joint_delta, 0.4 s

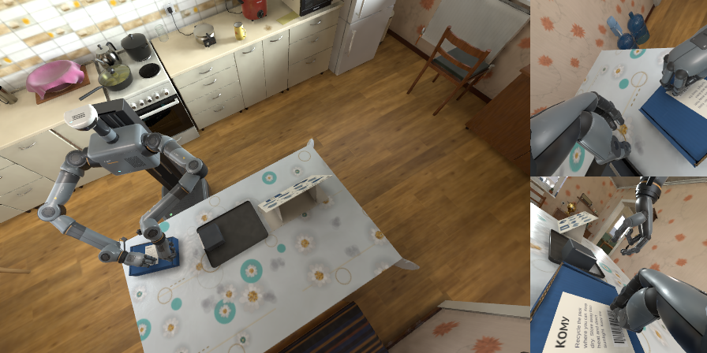R joints 72 48 -98 84 23 14 58, 639 26 95, 18 42 -89, 38 81 46, 0, tips 15 44 120, 24 51 125, 6 52 125, -13 41 61. L joints 73 62 -70 103 66 -76 50, 629 174 194, -20 16 -97, -97 11 22, 31, tips 17 -23 124, 26 -70 125, 6 -71 125, -13 -40 67. Torso joints 596. Base. Camera 936 695 1403, -45 4 -89, 22 97 -7

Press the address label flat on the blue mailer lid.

R479547528592480447493501t504521491i499488494m500488492r500501499 L500500500501500499501499t500500500i500499500m500499500r500500500 B500500500
